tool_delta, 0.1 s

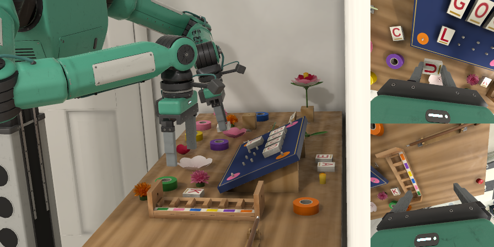R -36 381 1242, -1 100 -1, -34 -1 -94, 110. L 76 462 1750, 19 98 -5, -12 -3 -99, 45. Base. Camera 578, -2 25 97, 100 8 0

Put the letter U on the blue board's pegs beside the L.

R500500500 L514518499500506546490 B500500500
